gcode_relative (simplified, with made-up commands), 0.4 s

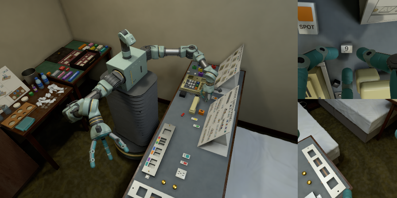R 485 -684 436, 76 -43 -49, -64 -63 -44, 142, tips 0 -82 147, 71 41 147, -71 41 147. L 596 248 43, 0 0 -100, 55 -83 0, 32, tips 0 24 146, 21 -12 146, -21 -12 146. Base. Camera 876 -893 1182, -42 56 -71, 83 56 -6

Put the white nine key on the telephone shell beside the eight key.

T2 G91 G1 X-0.1 Y0.8 Z-20.4 A0.5 B-0.1 C-0.5 S32.3
